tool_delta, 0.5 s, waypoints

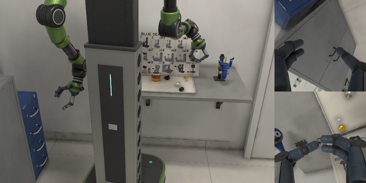R 389 665 1736, 9 100 -4, -89 10 45, 3, tips 0 -11 130, 12 9 131, -12 9 131. L -431 783 1432, -70 71 -5, 53 47 -70, 72, tips 0 45 145, 12 -44 146, -12 -44 146. Base. Camera 1567, 0 45 89, 100 0 0

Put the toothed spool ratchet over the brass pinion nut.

R494361438501509579497t500503498i500497498m500496498 L500500500500500500501t500500500i500500500m500500500 B500500500
